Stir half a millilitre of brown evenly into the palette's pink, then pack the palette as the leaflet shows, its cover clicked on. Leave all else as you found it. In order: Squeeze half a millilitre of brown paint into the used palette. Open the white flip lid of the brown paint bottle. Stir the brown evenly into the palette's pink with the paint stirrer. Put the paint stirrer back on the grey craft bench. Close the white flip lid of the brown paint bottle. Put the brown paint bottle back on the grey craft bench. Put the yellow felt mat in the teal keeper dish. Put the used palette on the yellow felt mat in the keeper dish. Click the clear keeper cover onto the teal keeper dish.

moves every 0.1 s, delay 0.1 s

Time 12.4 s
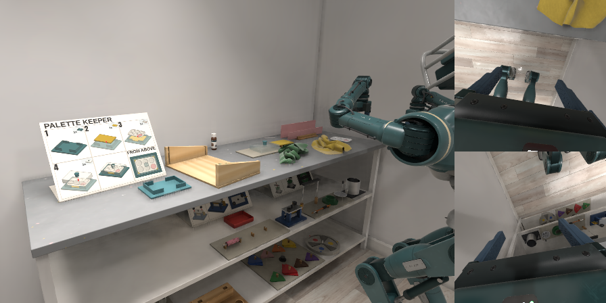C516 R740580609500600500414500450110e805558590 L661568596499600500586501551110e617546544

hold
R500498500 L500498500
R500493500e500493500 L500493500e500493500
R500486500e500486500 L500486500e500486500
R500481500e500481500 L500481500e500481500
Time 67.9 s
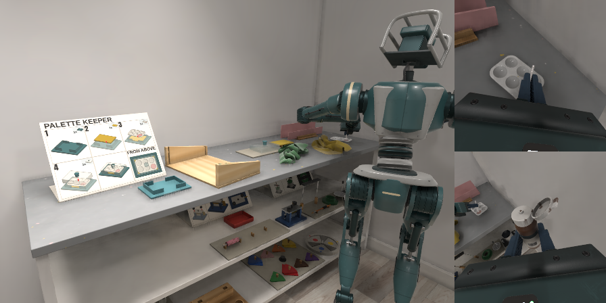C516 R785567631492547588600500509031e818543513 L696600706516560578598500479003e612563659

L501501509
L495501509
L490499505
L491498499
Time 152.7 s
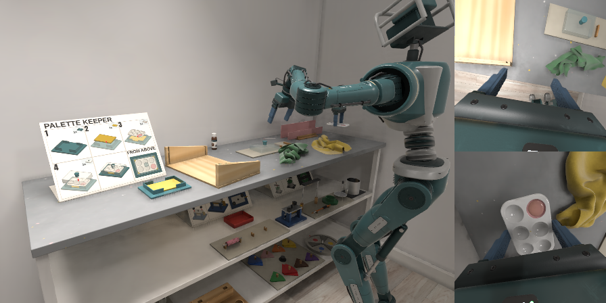C516 R675582698500600500433500426085e737529653 L555554559475591534581500558091e562522468

R457494461
R458496461
R458496461
R458496462
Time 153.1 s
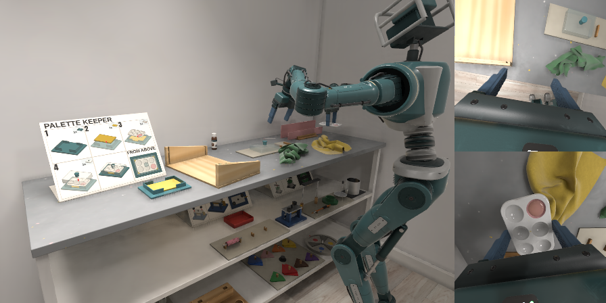C516 R657580681500600500433500426085e729530655 L555554559475591534581500558091e562522468

R458496463e468503504
R462497466500500501500
R470497472
R478498479
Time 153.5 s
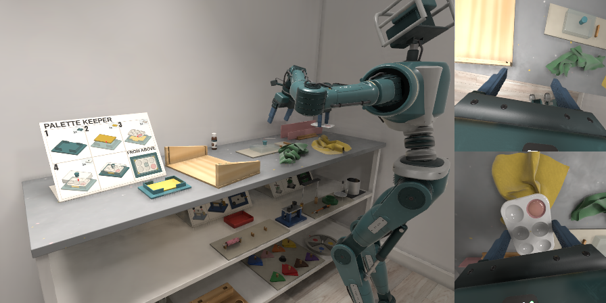C516 R640578665500600500433500426085e716532657 L555554559475591534581500558091e562522468

R488499488
R495500495
hold
hold
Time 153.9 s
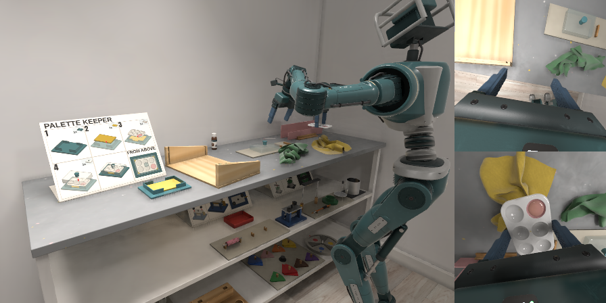C516 R636578661500600500433500426085e710533657 L555554559475591534581500558091e562522468

hold
B501501501
R500500500 B502503504
B505507509
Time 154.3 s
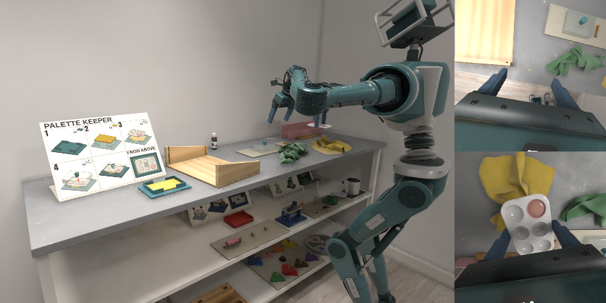C516 R635578661500600500433500426085e710534657 L555554559475591534581500558091e562522468

B507511514
B510514518
B512517522
B515521526
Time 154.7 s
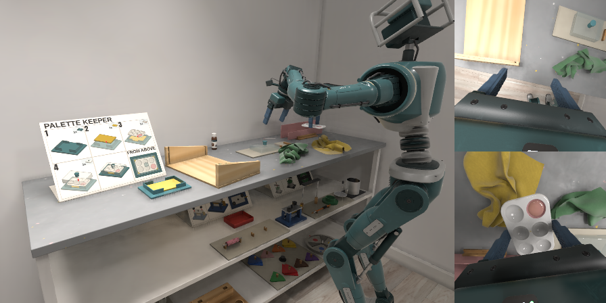C516 R623578657500600500436500423085e701534657 L548554552474591533579500562091e560522462

B516524530
B518526534
B520529537
B522532540
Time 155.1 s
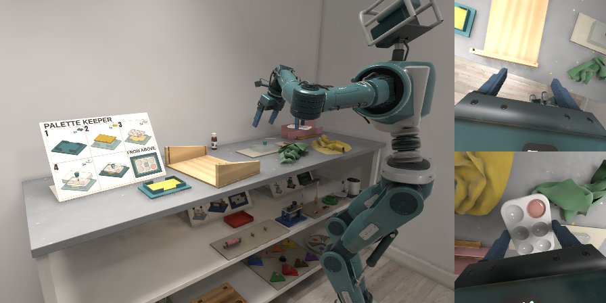C516 R599578648500600500444500417085e678534655 L534554536471591530572500569091e555522449

B523534543
B523536546
B524538548
B526539549
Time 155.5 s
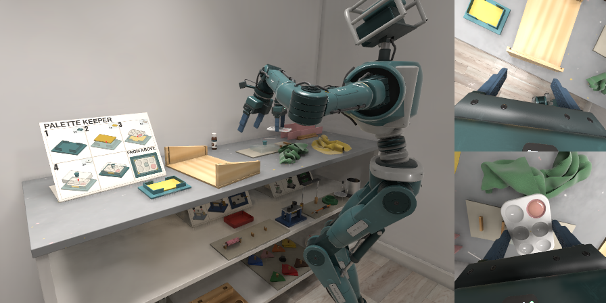C516 R567578631500600500455500411085e645534649 L517554512467591526563500578091e549522429

B527540550
B526540550
B526540551
B526540551
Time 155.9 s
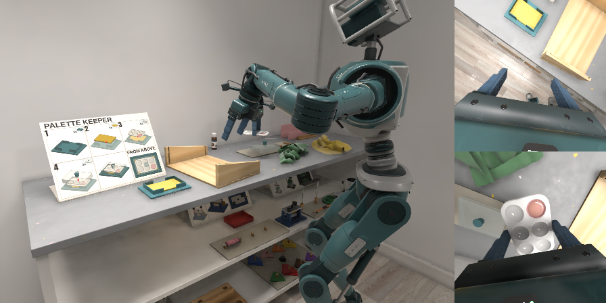C516 R533578607500600500469500405085e608534636 L502554481463591521550500586091e546522404

B526540551
B526539550
B526539549
B525537547
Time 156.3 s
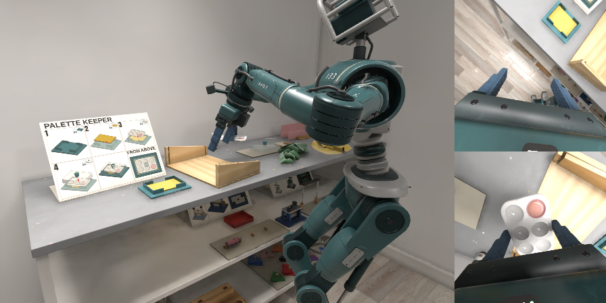C516 R504578578500600500484500401085e573534618 L492554449461591515536500593091e547522379

B524535545
B522533541
B521531539
B519528536
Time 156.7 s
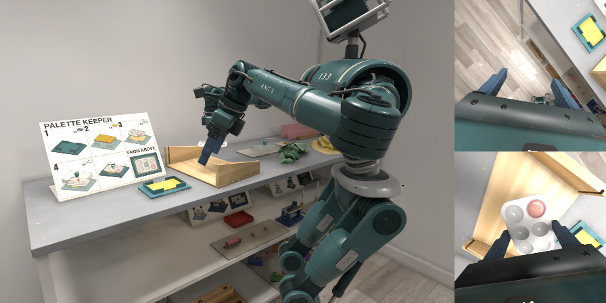C516 R481578549500600500497500400085e544534597 L487554420459591510524500597091e551522357

B517526533
B515523529
B514520525
B511516521
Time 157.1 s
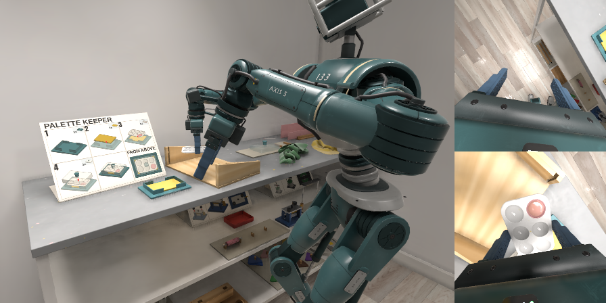C516 R468578526500600500507500400085e525534579 L486554398458591506515500599091e556522341

B509513517
B507509512
B504506507
hold
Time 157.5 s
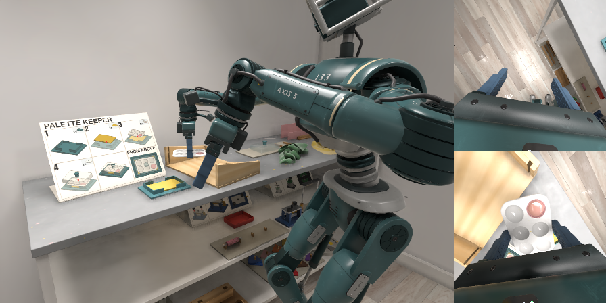C516 R462578515500600500512500401085e515534569 L486554388458591504510500599091e559522333

hold
hold
hold
hold
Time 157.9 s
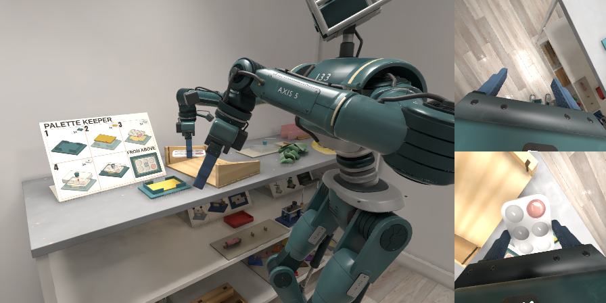C516 R462578515500600500512500401085e515534569 L486554387458591504510500600091e559522333

hold
hold
R497502499
R492505498500498500500
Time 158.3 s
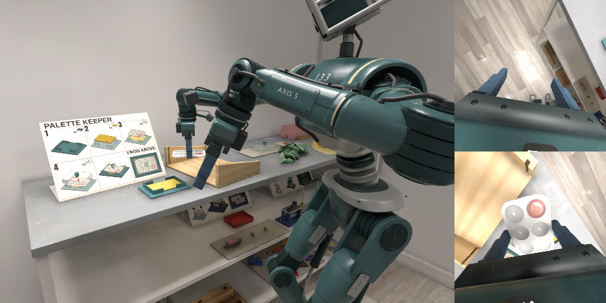C516 R462578515500600500512500401085e515534568 L486554387458591504510500600091e559522333

R485510496500494500500
R479514495500490500500
R473519493500485500500
R469524492500481500500
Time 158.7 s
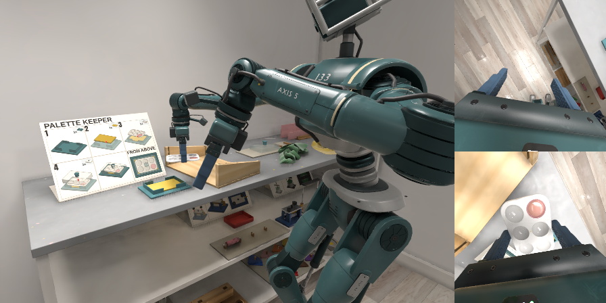C516 R455583513500600500523499403085e512535564 L486554387458591504510500600091e559522333

R469528492500478500500
R471530493500478500500
R477528494500481501500
R483523496500486501500
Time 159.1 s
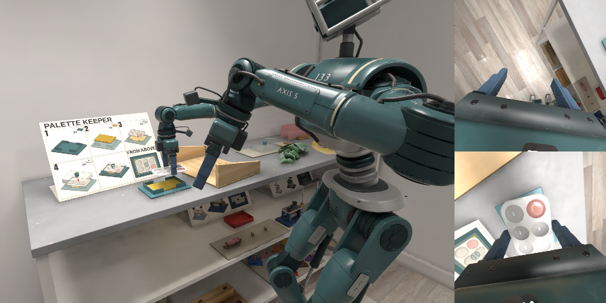C516 R442595509501600500551499414085e505538552 L486554387458591504510500600091e559522333

R490517497500491501500
R494512498500495500500
hold
hold
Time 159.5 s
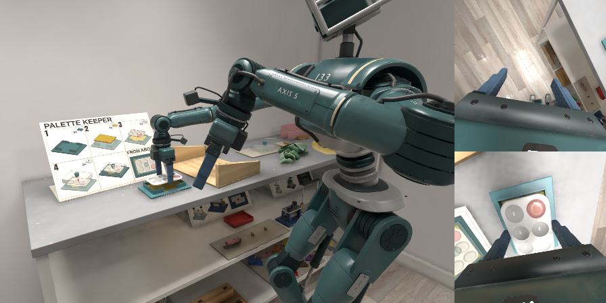C516 R438601508501600500561500421085e503540546 L486554387458591504510500600091e559522333

R500500500
hold
hold
hold
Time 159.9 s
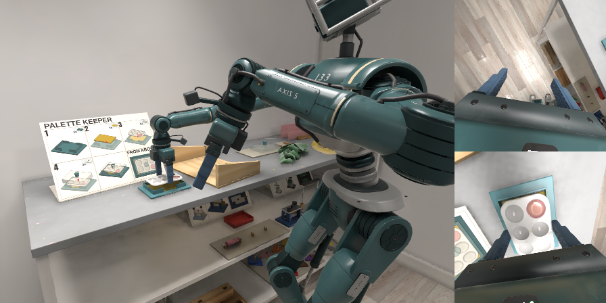C516 R438601508500600500561500421085e503540545 L486554387458591504510500600091e559522333

hold
hold
hold
R500500501
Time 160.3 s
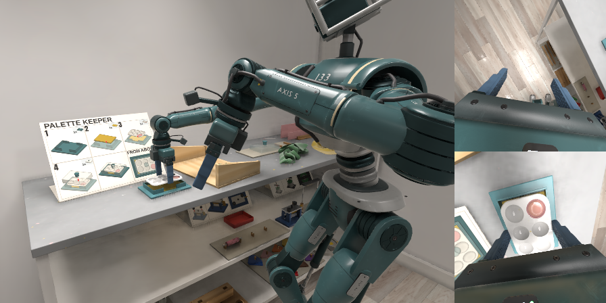C516 R438601508500600500561500421085e503540545 L486554387458591504510500600091e559522333

R499501501
R499502501
R499503501
R499504501
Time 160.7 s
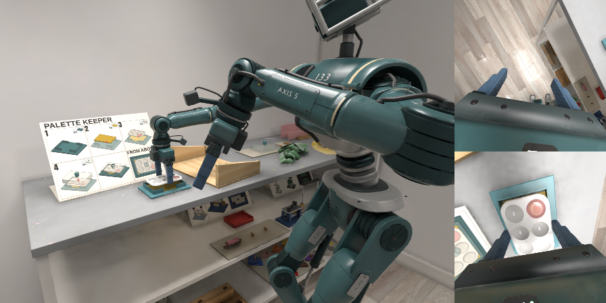C516 R438602509500600500561500421085e503540545 L486554387458591504510500600091e559522333

R500505500
R500507500
R500509500
R500508500
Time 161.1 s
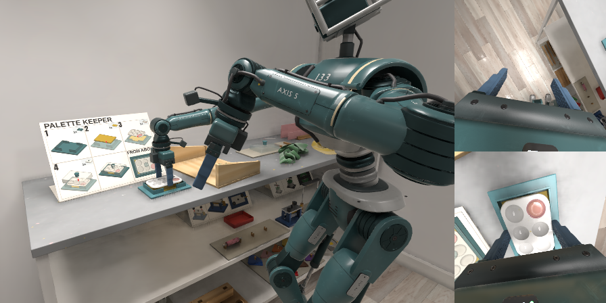C516 R437604509500600500561500421085e503541545 L486554387458591504510500600091e559522333

R500505500
R500502500
hold
hold
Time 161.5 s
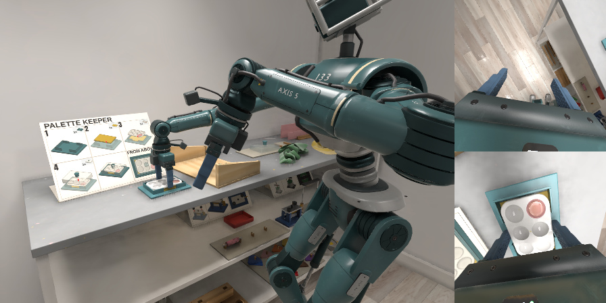C516 R437606509500600500561500421085e503542544 L486554387458591504510500600091e559522333

hold
R500502500500500500514
R500502500500500500513
hold
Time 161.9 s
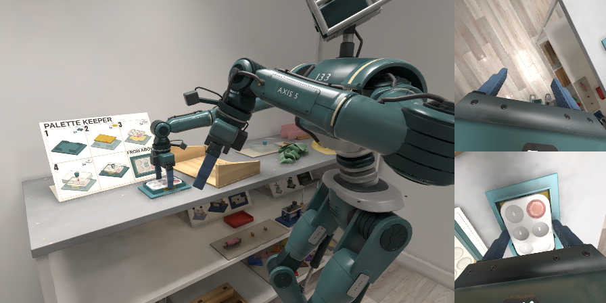C516 R437606509500600500561500421094e503542544 L486554387458591504510500600091e559522333

hold
hold
hold
hold
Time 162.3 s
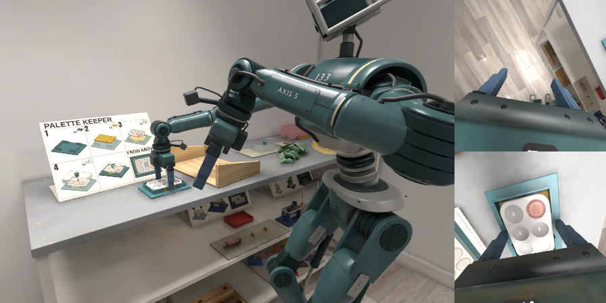C516 R437606509500600500561500421098e503542544 L486554387458591504510500600091e559522333

hold
R500500501
hold
hold
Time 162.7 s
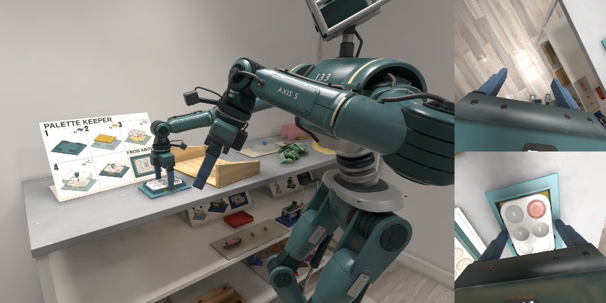C516 R437606509500600500561500421098e503542544 L486554387458591504510500600091e559522333

hold
hold
R501494500
R503485501
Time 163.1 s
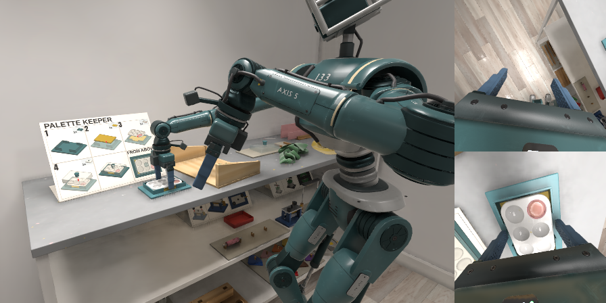C516 R438606509500600500561500421098e503542544 L486554387458591504510500600091e559522333

R506472501
R512464502e503484520
R521460504
R530461505
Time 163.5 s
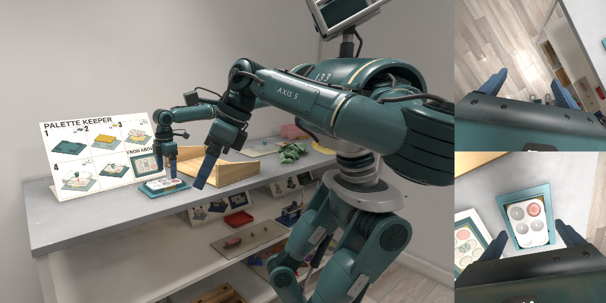C516 R441594510500600500561500421098e504538550 L486554387458591504510500600091e559522333

R539468507
R548478508
R553487509
R555492509
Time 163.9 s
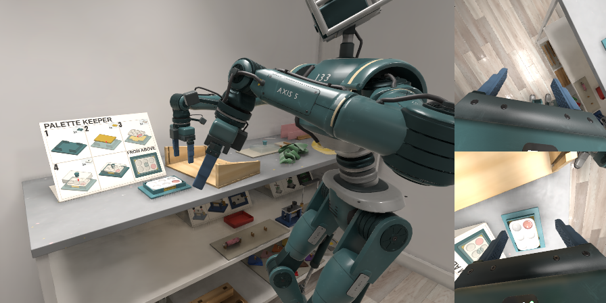C516 R460581513499600500561501421098e511534564 L486554387458591504510500600091e559522333

R554494510e529494532
R552494509e528491529
R544496507
R533498505500500499500
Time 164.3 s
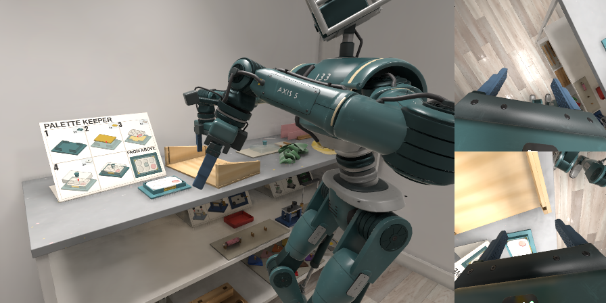C516 R482579517500600500561501421098e523532578 L486554387458591504510500600091e559522333

R520499503
R509500501
R503500500
hold
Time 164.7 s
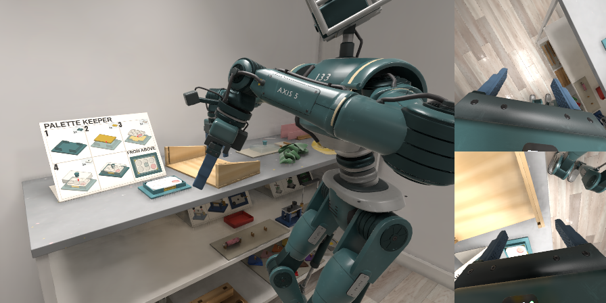C516 R490578518500600500561500421098e529531582 L486554387458591504510500600091e559522333

hold
B500500499
B497497493
B493492482
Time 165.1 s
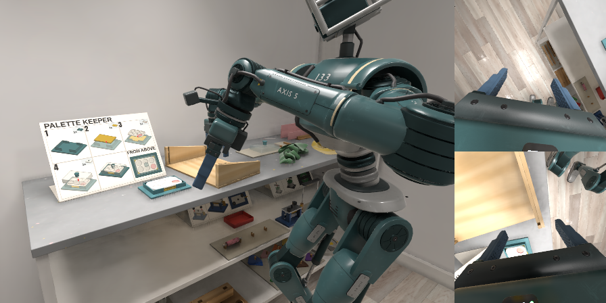C516 R490578518500600500561500421098e529531582 L486554388458591504510500599091e559522333

B487486468
B482481455
B477477444
B474474435
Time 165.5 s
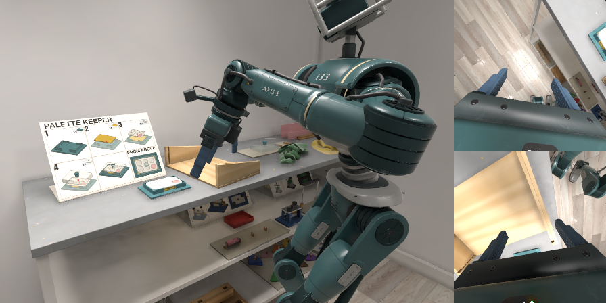C516 R502578536501600501552500415098e543531593 L483554406459591509521500598091e552522342

B472472430
B470471427
B469470425
B469470425
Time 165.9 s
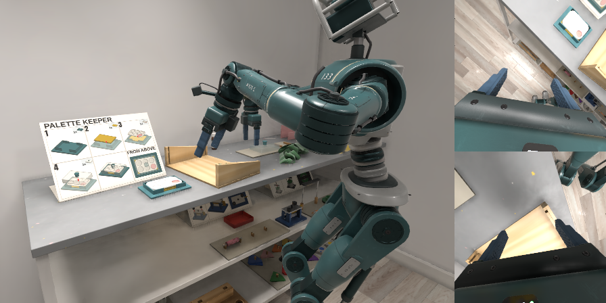C516 R530578566501600500533500406098e582531613 L485554444462591517541500591091e539522365

B471471429
B474474435
B477478443
R500500499500500500500 B481482453
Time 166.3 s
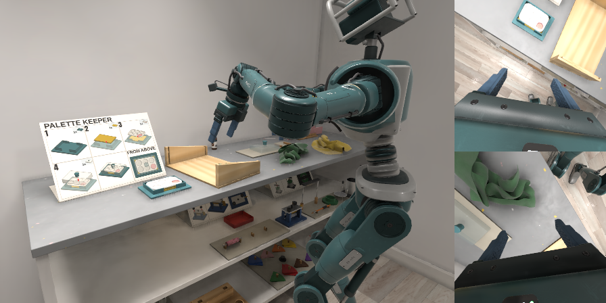C516 R564578590500600500513500401098e626531624 L495554479466591524559500581091e531522392

B486486466
B492491479
hold
hold
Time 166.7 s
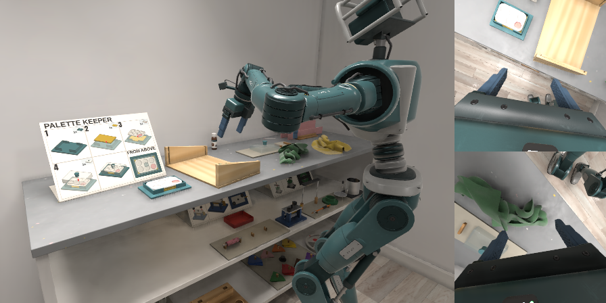C516 R581578597500600500504500400098e649531626 L502554493468591527566500575091e529522406

R499500500500500500503 B500500500
R497500506500499500500
R495501514500497500493
R488501525500493500500
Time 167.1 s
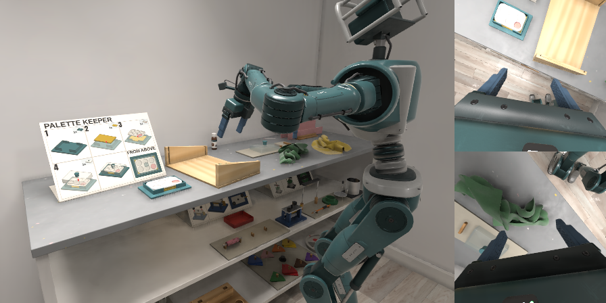C516 R580578599500600500505500400101e650531626 L501554493468591528566500575091e529522406

R482501535500489500500
R478502544500485500504
R477503549500483500504
R475503551500482500504
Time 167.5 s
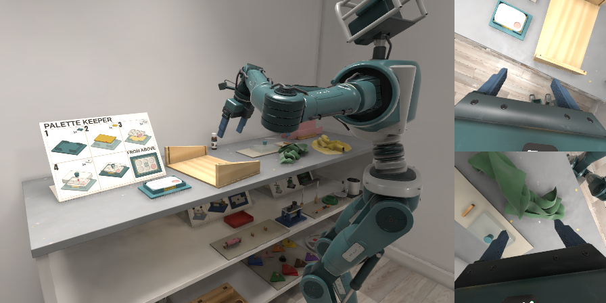C516 R572579615500600499523499403095e647531626 L501554493468591528566500575091e529522406

R475504551501481500500
R476508549501482500493
R477512547501483500500
R481518540501486500493
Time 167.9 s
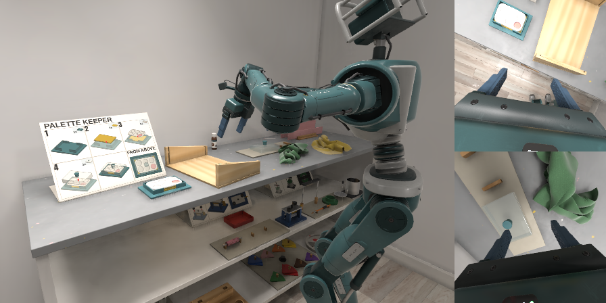C516 R561581636501600499548499412082e637531626 L501554493468591528566500575091e529522406

R486521531501490501500
R491518519501494501497
R495513510
R498507504
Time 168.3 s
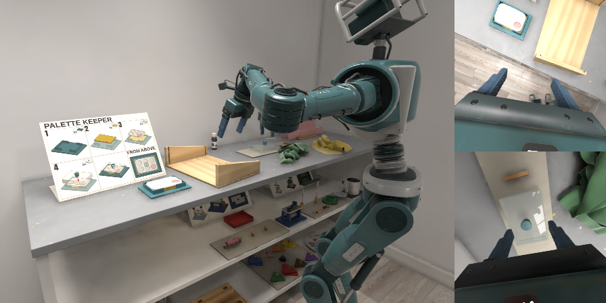C516 R556589648500600500559500419072e627533623 L501554493468591528566500575091e529522406

hold
R500500500
hold
hold
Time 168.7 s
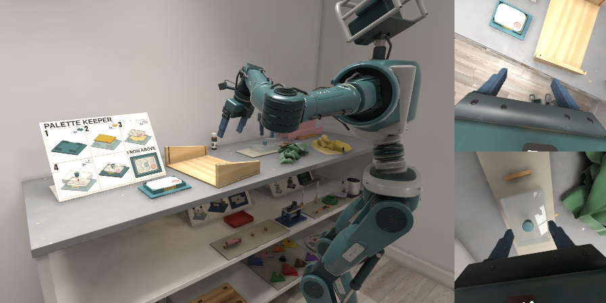C516 R556590648500600500559500419072e627534623 L501554493468591528566500575091e529522406

hold
hold
R498504500500500500493
R496509500
